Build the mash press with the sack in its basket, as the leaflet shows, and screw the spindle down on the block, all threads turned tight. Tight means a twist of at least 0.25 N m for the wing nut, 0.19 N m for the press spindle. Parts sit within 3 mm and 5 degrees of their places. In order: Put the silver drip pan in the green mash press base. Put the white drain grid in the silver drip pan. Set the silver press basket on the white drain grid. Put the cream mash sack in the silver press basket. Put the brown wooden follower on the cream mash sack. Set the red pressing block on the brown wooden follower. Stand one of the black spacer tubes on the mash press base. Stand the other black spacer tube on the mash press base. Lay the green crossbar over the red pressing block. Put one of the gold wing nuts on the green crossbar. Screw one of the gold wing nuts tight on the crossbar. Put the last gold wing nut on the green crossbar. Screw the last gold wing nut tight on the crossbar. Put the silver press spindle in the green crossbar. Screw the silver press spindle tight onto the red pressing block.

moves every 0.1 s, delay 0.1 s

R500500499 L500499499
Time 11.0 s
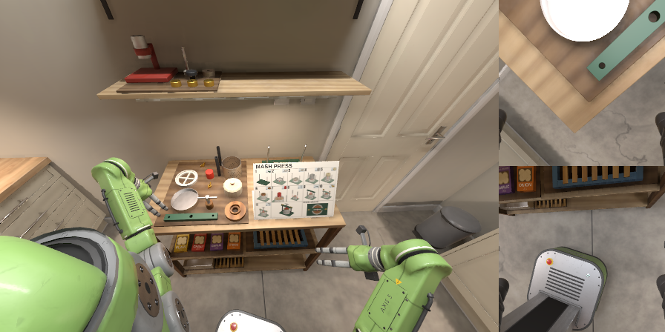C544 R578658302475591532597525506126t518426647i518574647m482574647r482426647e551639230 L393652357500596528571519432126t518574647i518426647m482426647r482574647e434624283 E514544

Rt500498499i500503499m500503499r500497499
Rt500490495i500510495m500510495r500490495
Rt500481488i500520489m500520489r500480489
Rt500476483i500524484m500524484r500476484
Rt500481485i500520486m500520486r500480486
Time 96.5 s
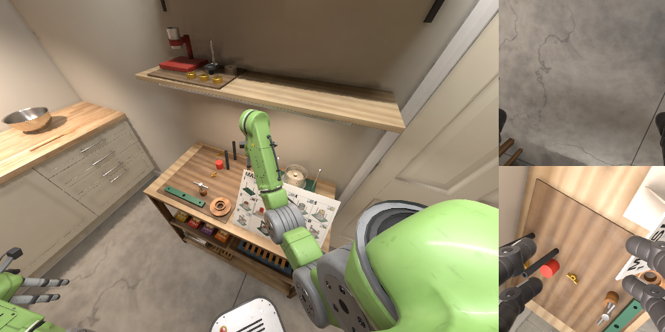C546 R501626385499593538512538408070t519457647i518543647m482543647r482457647e525614304 L339650272484596523597519486126t518574647i518426647m482426647r482574647e416622235 E479546

R458511485494456485500
R460518485494456487500
R464526485493456488500
R467533485493456489500
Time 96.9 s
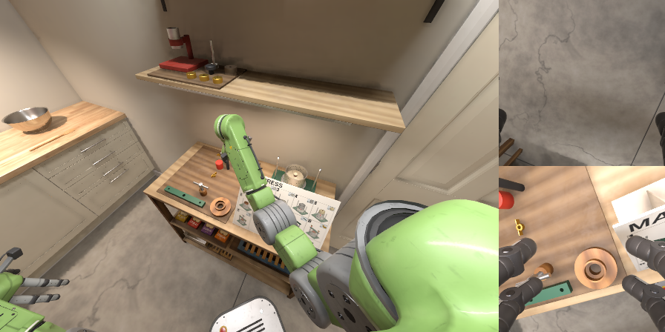C546 R482633379499596528574519436070t519457647i518543647m482543647r482457647e518609303 L340650272484596523597519486126t518574647i518426647m482426647r482574647e416622235 E479546

R469540486493456491500
R472545486493456492500
R475551487492456493500
R479556488492456494500
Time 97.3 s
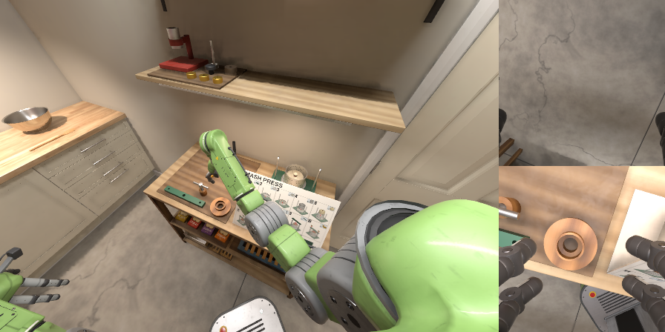C546 R468651372500599515600501496070t519457647i518543647m482543647r482457647e512610302 L340650272484596523597519486126t518574647i518426647m482426647r482574647e416622235 E479546

R484558491492458497500
R490557493493463499500
R495549496495470500500
R499538498496478500500
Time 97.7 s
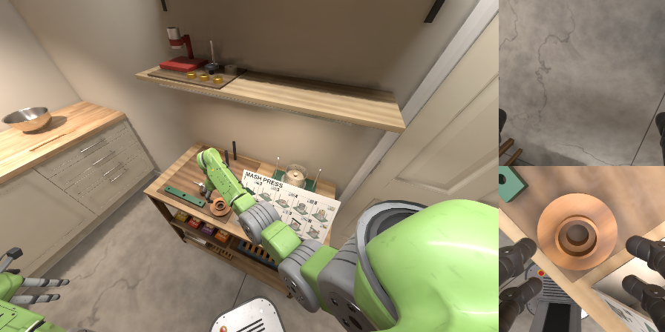C546 R461676368501600503585498553070t519457647i518543647m482543647r482457647e508614304 L340650272484596523597519486126t518574647i518426647m482426647r482574647e416622235 E479546

R501521499498488501500
hold
hold
hold
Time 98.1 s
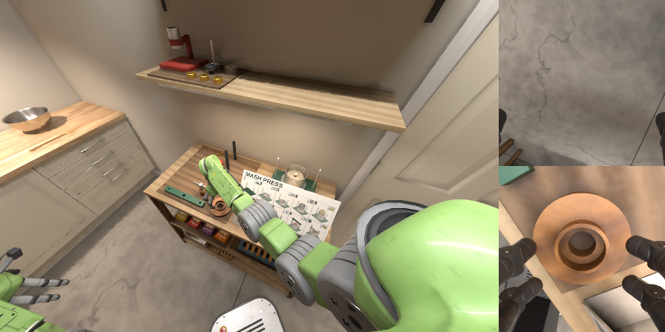C546 R460684368500600500575500566070t519457647i518543647m482543647r482457647e507615306 L340650272484596523597519486126t518574647i518426647m482426647r482574647e416622235 E479546

hold
hold
R502499501
R502499501
hold
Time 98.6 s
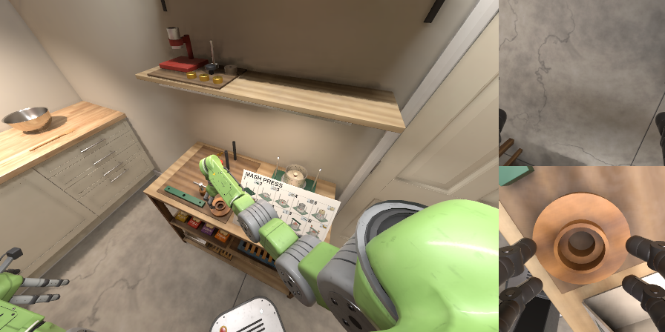C546 R461684368500600500575500566070t519457647i518543647m482543647r482457647e507615306 L340650272484596523597519486126t518574647i518426647m482426647r482574647e416622235 E479546

hold
R502509498
R502518497
R502520497500501500500
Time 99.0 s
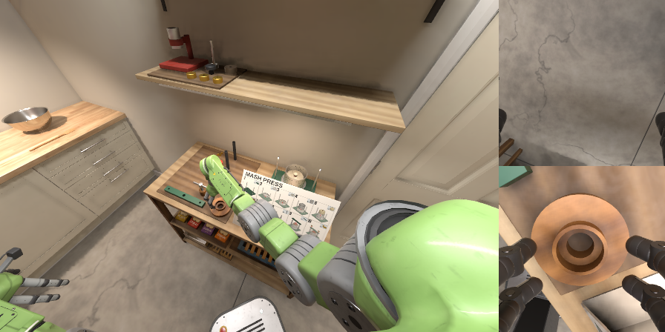C546 R461686368500600500575500566070t519457647i518543647m482543647r482457647e507615306 L340650272484596523597519486126t518574647i518426647m482426647r482574647e416622235 E479546

R502517499
R501514500
R501510499
R501505499
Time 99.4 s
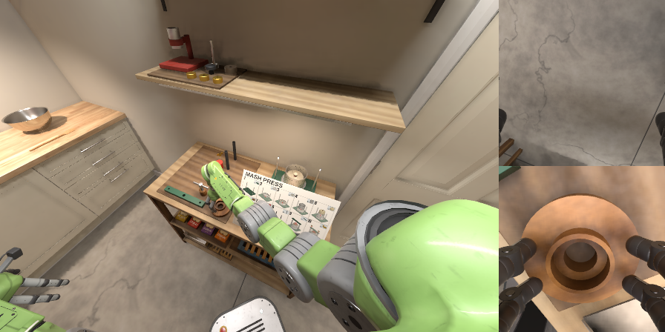C546 R461694368500600500576500565070t519457647i518543647m482543647r482457647e507617307 L340650272484596523597519486126t518574647i518426647m482426647r482574647e416622235 E479546

hold
R502499499
hold
Rt500503500i500497500m500497500r500503500
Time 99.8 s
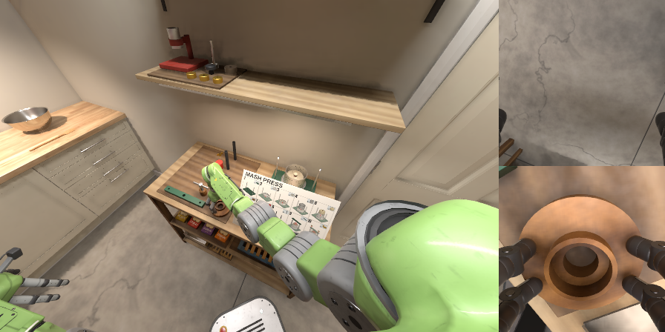C546 R461695368500600500576500565070t519457647i518543647m482543647r482457647e507618307 L340650272484596523597519486126t518574647i518426647m482426647r482574647e416622235 E479546

Rt500509500i500492500m500492500r500508500
Rt500512500i500488500m500488500r500512500
Rt500512500i500488500m500488500r500512500
Rt500503499i500495499m500495499r500505499
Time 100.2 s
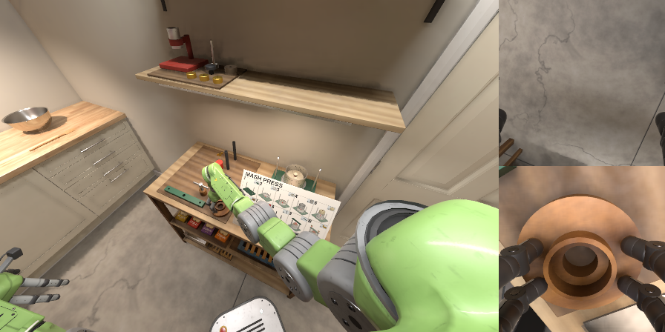C546 R461695368500600500576500565056t519465647i518537647m482536647r482463647e507618307 L340650272484596523597519486126t518574647i518426647m482426647r482574647e416622235 E479546

Rt500513497i500481495m500481495r500520495
Rt500524492i500466487m500466487r500534487
Rt500531488i500458480m500457480r500543480
Ri500460481m500459481r500541481
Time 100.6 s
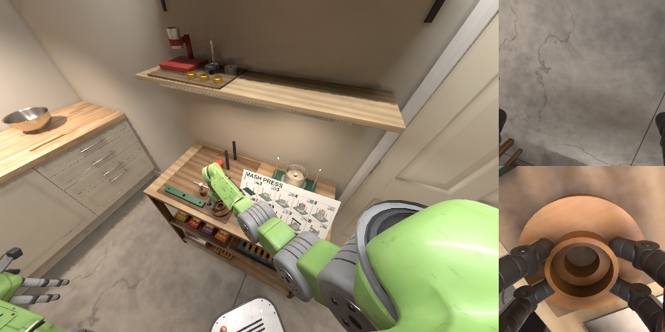C546 R461695368500600500576500565041t519472646i518528646m482529646r482471646e507618307 L340650272484596523597519486126t518574647i518426647m482426647r482574647e416622235 E479546

Rt499527489i500462483m500462483r500539483
R501497499t499525490i500464484m500464484r500537484
R501488499t499523491i500466486m500465486r500535486
R502479501500501500500m500466486r500534486
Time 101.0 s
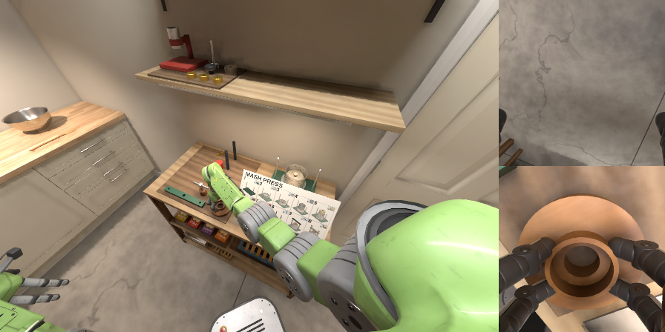C546 R461695368500600500576500565039t520473645i518528645m482528645r482472646e507618307 L340650272484596523597519486126t518574647i518426647m482426647r482574647e416622235 E479546

R508476508499505499500t499523492i500467487
R515477516498510499500
R525480528498514499500
R535483538497515499500t499522492m500467487r500533487
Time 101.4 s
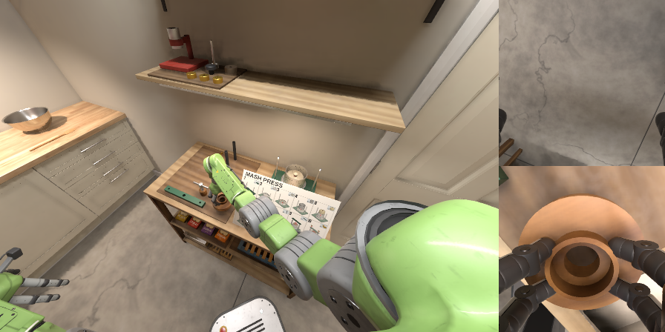C546 R465685373501600498582500557040t520473646i518528646m482528646r482472646e508614309 L340650272484596523597519486126t518574647i518426647m482426647r482574647e416622235 E479546

R543486542497515498500
R548487540498515498500i500468487
R553485534499516498500
R556483525500516498500
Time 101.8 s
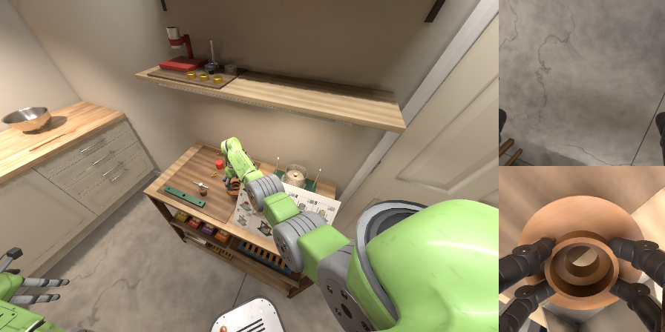C546 R484679391502600494593500536040t520473646i518528645m482528646r482472646e513604323 L340650272484596523597519486126t518574647i518426647m482426647r482574647e416622234 E479546

R558480514501516498500
R560476505502517499500
R560475498502517499500
R559475494501516499500
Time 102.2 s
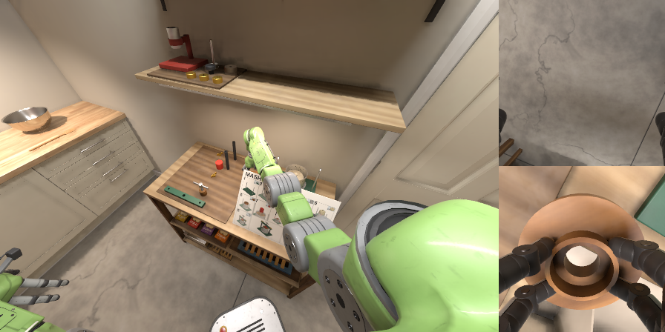C546 R509670397502600495599498511040t520473646i518528645m482528646r482472646e525603325 L340650272484596523597519486126t518574647i518426647m482426647r482574647e416622235 E479546

R559475495501516499500
R559475498501516499500
R560476505501517499500
R559480511501518500500
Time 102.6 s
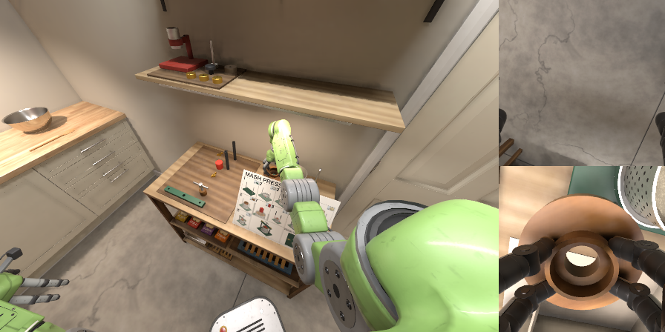C546 R535660396501600497599498486040t520473646i518528645m482528646r482472646e537604321 L339650272484596523597519486126t518574647i518426647m482426647r482574647e415622235 E479546

R556485515502518500500
R551492517502517500500
R539502515502515500500
R526509511502513500500
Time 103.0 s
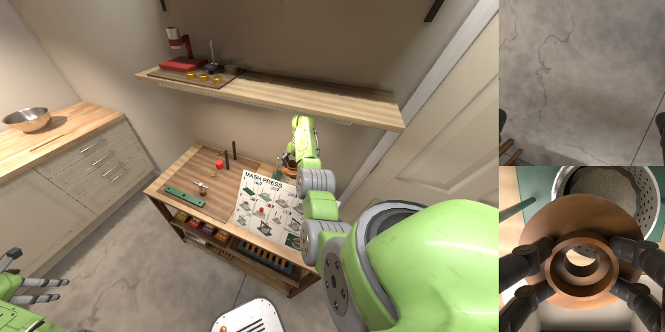C546 R558655404500600499592499460040t520473646i518528645m482528646r482472646e548599327 L339650272484596523597519486126t518574647i518426647m482426647r482574647e415622235 E479546

R512508505
R502502501501502500500
hold
hold
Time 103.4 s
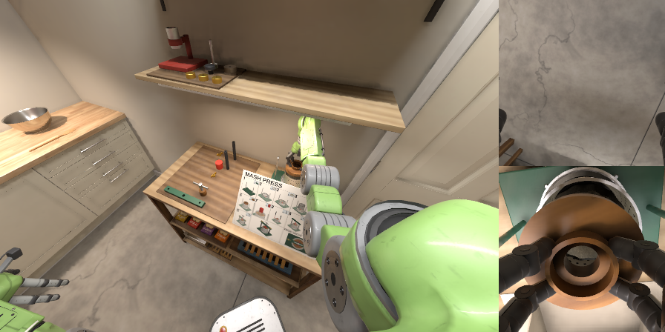C546 R563658406499600500587500451040t520473646i518528645m482528646r482472646e552598329 L339650272484596523597519486126t518574647i518426647m482426647r482574647e415622235 E479546

hold
hold
R500499498i501467487m501467487r501533487
R499499497i501467487m501467487r501533487
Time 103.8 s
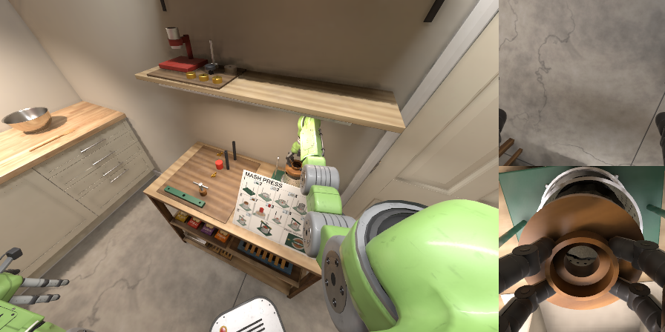C546 R563658406500600500588500452040t520473646i518528645m482528646r482472646e552598330 L339650272484596523597519486126t518574647i518426647m482426647r482574647e415622235 E479546

Ri501468487m501467487r501533487
Ri501468487m501467487r501533487
Ri501468487m501467487r501533487
Ri501468487m501467487r501533487
R503502500i501468487m501467487r501533487
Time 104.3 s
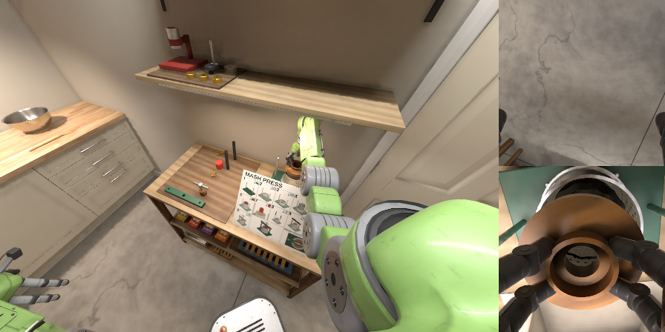C546 R563658406500600500588500452040t520473646i518528645m482528646r482472646e552598329 L339650272484596523597519486126t518574647i518426647m482426647r482574647e415622235 E479546

R508508502i501468487m501467487r501533487
R509510503i502468487m502467487r502533487
R505509501i502468487m502467487r502533487
R501505499i502468487m502467487r502533487
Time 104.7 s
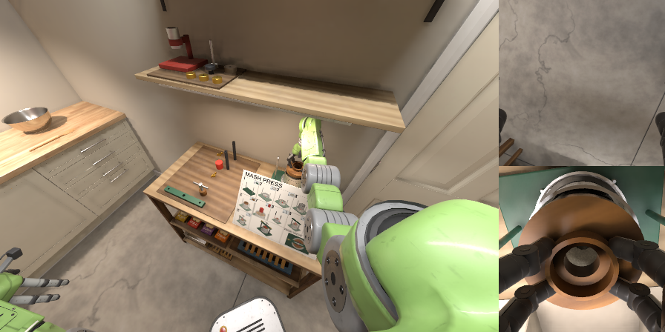C546 R565662407500600500588500452040t520473646i518528645m482528646r482472646e553598331 L339650272484596523597519486126t518574647i518426647m482426647r482574647e415622235 E479546

R499502498i502468487m502467487r502533486
R499500498i502468487m502467487r502533486
Rt498522492i502468487m502467487r502533487
Ri502467487m502467487r502533487
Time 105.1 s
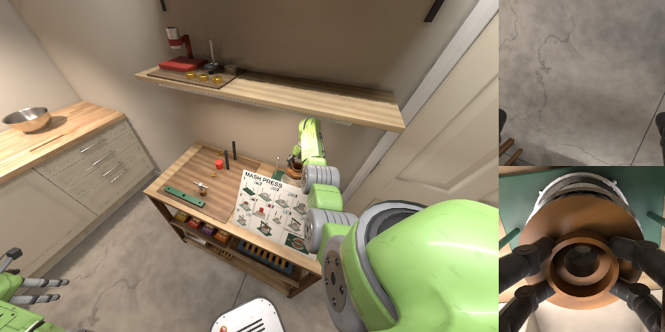C546 R565663407500600500588500452040t519473646i518528645m482528646r482472646e553599331 L339650272484596523597519486126t518574647i518426647m482426647r482574647e415622235 E479546

Ri502467488m502467487r502533487
Ri502467487m502467486r502534486
R501499499t499523491i502467487m502466486r502534486
R501500498i502467486m502466486r502534486
R501500498500500501500i502467486m502466486r502534486
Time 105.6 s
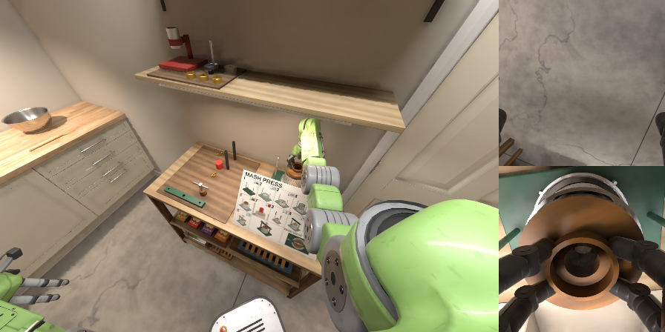C546 R565664407500600500588500452040t519472646i518528646m482528646r482472646e553599331 L339650272484596523597519486126t518574647i518426647m482426647r482574647e415622235 E479546

R500500498i502466486m502466486r502534486
R500502498i502466486m502466486r502535485
R500504499t499524491i502466486m502465486r502535485
R500506499i502466486m502465486r502535485
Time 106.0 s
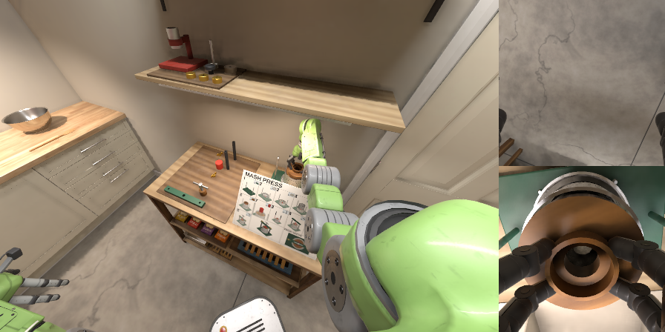C546 R565665407499600500588501452040t519472646i518528646m482528646r482472646e554599331 L339650272484596523597519486126t518574647i518426647m482426647r482574647e415622235 E479546

R500508498i502466486m502465486r502535486
R500510498i502466486m502466486r502535486
R500513498t499523491i502466487m502466486r502534486
R500512499i502467487m502466486r502534486
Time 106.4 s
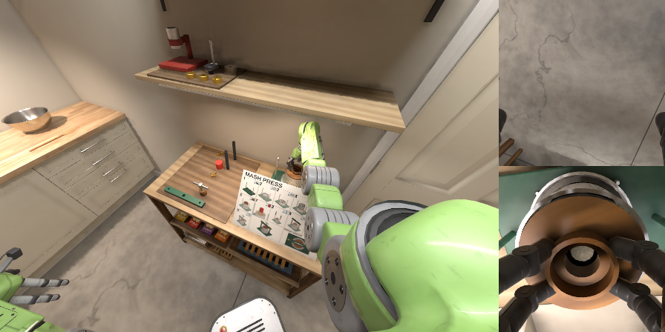C546 R565669407499600500588501452040t519472646i518528646m482528646r482472646e554600331 L339650272484596523597519486126t518574647i518426647m482426647r482574647e415622235 E479546

R500509499i502467487m502466486r502534486
R500504499i502467487m502466486r502534486
R500501498i502466486m502466486r502535485
Ri502466486m502466486r502535485
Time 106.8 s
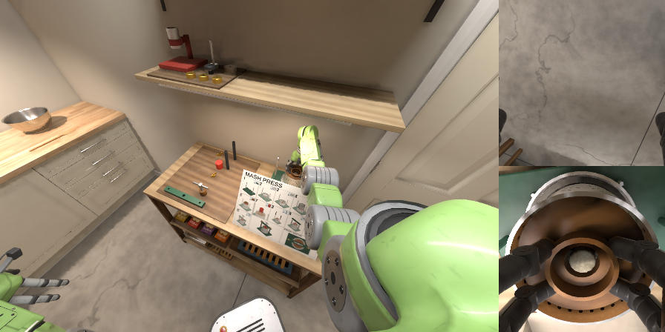C546 R565673407499600500588501452040t519472645i518528646m482528646r482472646e554601331 L339650272484596523597519486126t518574647i518426647m482426647r482574647e415622235 E479546

Ri502466486m502466486r502535485
Ri502466487m502466486r502535486
Rt500512497i501482495m501482495r501519495
Rt500500499i500499500m500499500r500501500
Rt500499500i500501500m500501500r500499500
Rt500499500i500501500m500501500r500499500
Rt500499500i500501500m500501500r500499500
Rt500498500i500502500m500502500r500498500
